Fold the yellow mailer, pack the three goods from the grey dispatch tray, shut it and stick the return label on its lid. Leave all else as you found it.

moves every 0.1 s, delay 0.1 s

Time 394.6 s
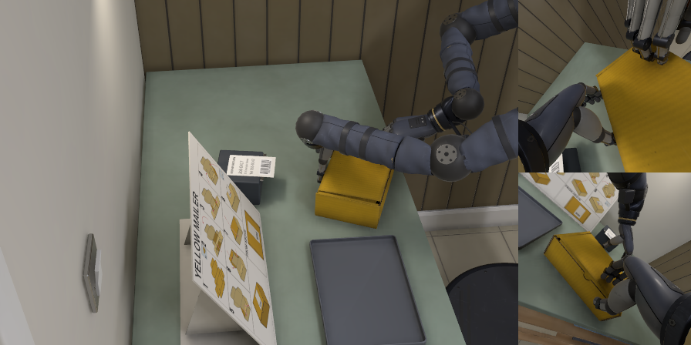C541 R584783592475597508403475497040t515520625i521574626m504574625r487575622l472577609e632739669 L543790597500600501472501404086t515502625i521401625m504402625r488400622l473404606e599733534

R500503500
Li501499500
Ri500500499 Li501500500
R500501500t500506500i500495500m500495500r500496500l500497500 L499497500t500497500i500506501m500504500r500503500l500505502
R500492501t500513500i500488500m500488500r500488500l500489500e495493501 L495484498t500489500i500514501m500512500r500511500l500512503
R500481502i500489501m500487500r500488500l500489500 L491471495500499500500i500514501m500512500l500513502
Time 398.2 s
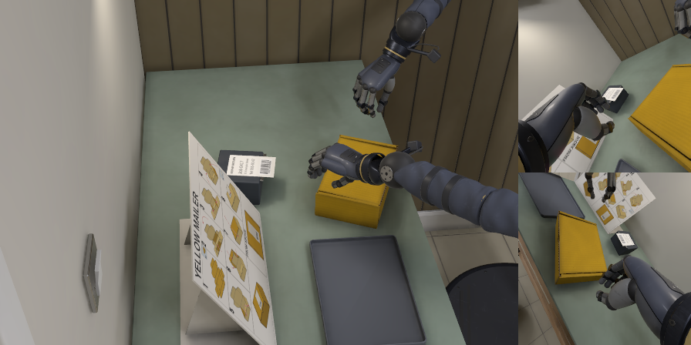C541 R577770627500600500419500442012t515533624i521561625m504561626r487562622l472563610e643709705 L542764556470591530565542437026t515474624i521432626m504433625r488432622l472430609e624712469

Le494484500
Le494486501
Le494485501
hold
Le497493501
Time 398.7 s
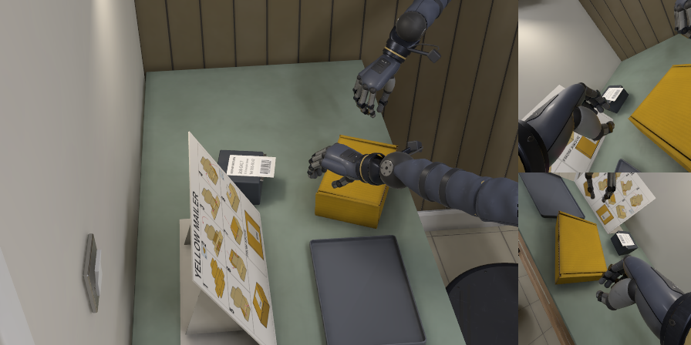C541 R577770627500600500419500442012t515533624i521561625m504561626r487562622l472563610e643709705 L542764556470591530565542437026t515474624i521432626m504433625r488432622l472430609e620704469

hold
hold
hold
L496502509501495503500
L491503517502491506500e501538509
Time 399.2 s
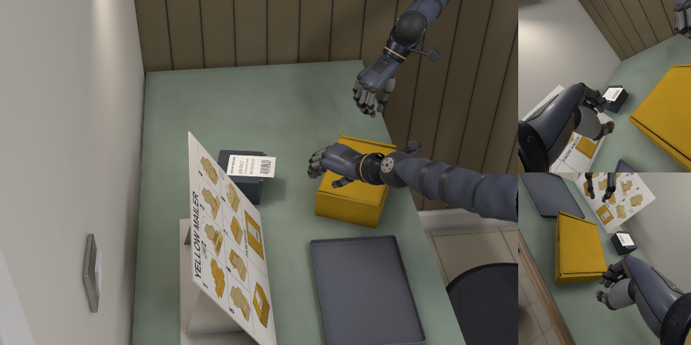C541 R577770627500600500419500442012t515533624i521561625m504561626r487562622l472563610e643709705 L542764556470591530565542437026t515474624i521432626m504433625r488432622l472430609e620702469

L488504519503488507500
L486501521503487508500
L483503528504484510500
L478505537506479513500
R500500500 L476513540507476514500
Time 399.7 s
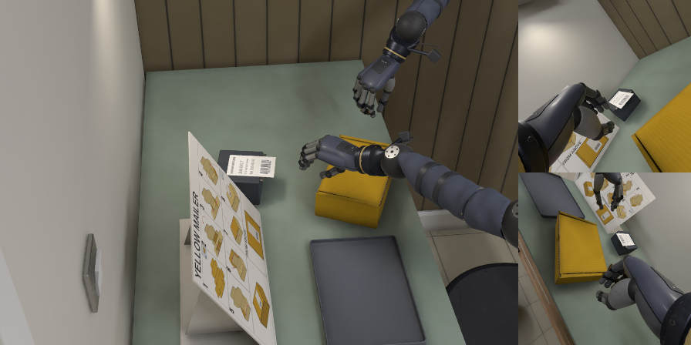C541 R577770627500600500419500442012t515533624i521561625m504561626r487562622l472563610e643709705 L535765567452584526570554454026t515474624i521432626m504432625r488432622l472430609e619725478

L476521540507476514500
L477533538506477514500
L480542536505479513500e509542584
L489533526503486509500e505521559
L496513512e501507526
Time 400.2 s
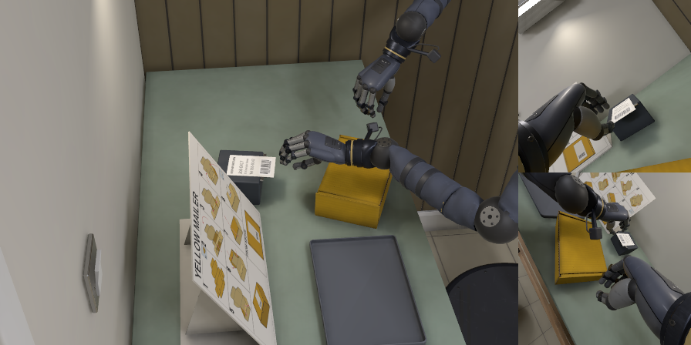C541 R577770627500600500419500442012t515533624i521561625m504561626r487562622l472563610e643709705 L521778586427567510567574491026t515474624i521432626m504432625r488432622l472430609e622756516

hold
hold
L492507502
L484514504
L482511504
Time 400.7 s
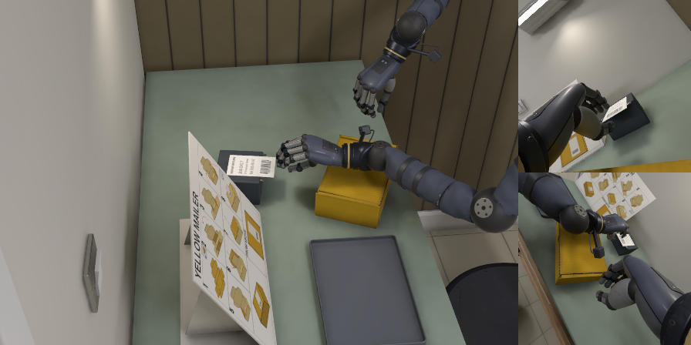C541 R577770626500600500419500442012t515533624i521561625m504561626r487562622l472563610e643709705 L519782589424564507564577495026t515474624i521432626m504432625r488432622l472430609e622757523

L486505502
L488500500
L490500500
L493500501
L497500501
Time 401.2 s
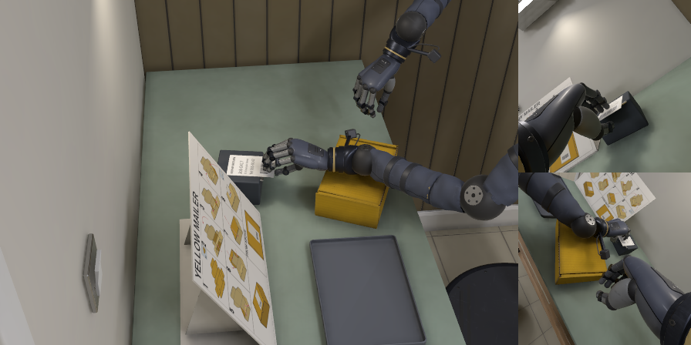C541 R577770627500600500419500442012t515533624i521561625m504561626r487562622l472563610e643709705 L511785590424564507564577495026t515474624i521432626m504432625r488432622l472430609e618755529

hold
hold
Lt500496500i500505500m500504500r500505500l500504500
Lt500495500i500506500r500506500l500505500
Li500506500m500504500r500506500l500505500
